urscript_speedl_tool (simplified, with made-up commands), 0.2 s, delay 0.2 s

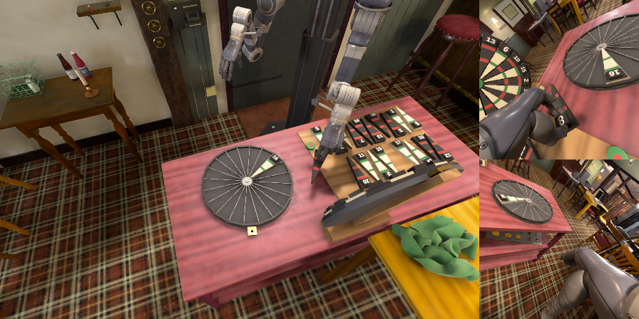R -45 702 1021, 0 100 0, -50 0 -86, 96, tips 15 -12 123, 21 106 124, 4 106 125, -13 107 122, -28 104 102. L 313 784 583, 0 100 0, 41 0 91, 21, tips 15 -29 124, 24 -64 125, 6 -64 125, -10 -43 55, -22 -42 51. Base. Camera 887, -2 82 58, 100 3 0

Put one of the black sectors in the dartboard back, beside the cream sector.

right: speedl(in_tool([0.000, 0.000, 0.000, 0.00, 0.00, 0.00]), a=5)
right: rq_move(0)
right: set_thumb([0.000, 0.000, 0.000])
right: set_index([0.000, 0.000, 0.000])
right: set_middle([0.000, 0.000, 0.000])
right: set_ring([0.000, 0.000, 0.000])
right: set_little([0.000, 0.000, 0.000])
left: speedl(in_tool([0.080, -0.060, 0.001, 0.02, -0.04, 0.63]), a=5)
left: rq_move(240)
left: set_thumb([0.000, 0.000, 0.000])
left: set_index([0.000, 0.000, 0.000])
left: set_middle([0.000, 0.000, 0.000])
left: set_ring([0.000, 0.000, 0.000])
left: set_little([0.000, 0.000, 0.000])
set_base([0.000, 0.000, 0.00])
